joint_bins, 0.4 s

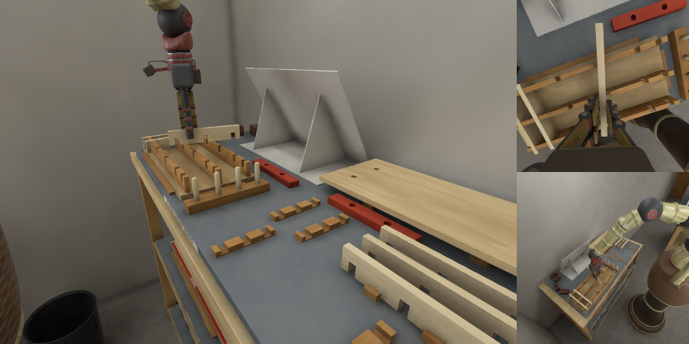R joints -53 38 33 71 -1 38 54, 426 523 130, 0 -1 -100, 0 -100 1, 11. Torso joints 411. Base. Camera 432 -278 321, 21 90 -38, 97 -24 -3

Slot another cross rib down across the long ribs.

106 139 122 115 129 135 100 0 128 128 128 128
